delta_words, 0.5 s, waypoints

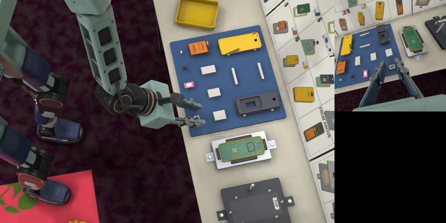R 20 1324 489, 63 77 12, 19 -1 -98, 31. Camera 2194, -4 94 35, 100 4 0

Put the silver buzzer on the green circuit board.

R right 2 down 12 near 2 tipaway 0
